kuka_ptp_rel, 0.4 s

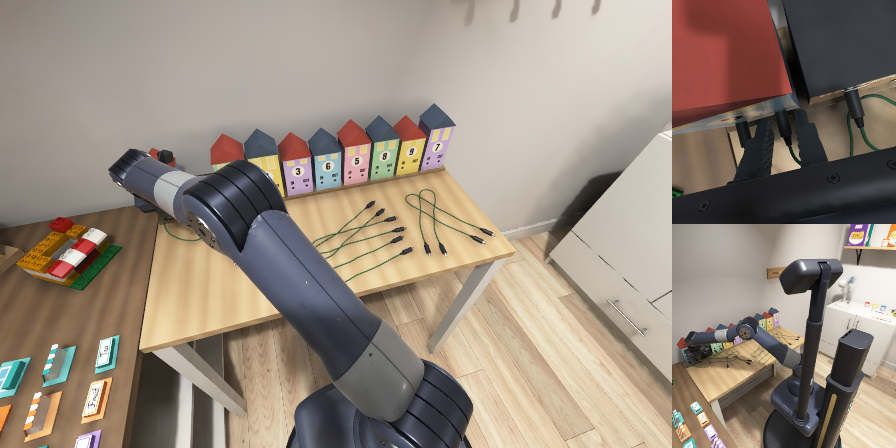R joints -36 59 42 -18 58 44, 659 371 49, 45 0 -90, -1 -100 -1, 24. Torso joints 326. Base. Head -16 48. Camera 17 132 600, 64 -19 -74, -28 -96 0

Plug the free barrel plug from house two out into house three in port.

PTP_REL {A1 1.06, A2 -7.19, A3 9.64, A4 4.85, A5 -5.43, A6 -13.22}
GRIP(27.7)
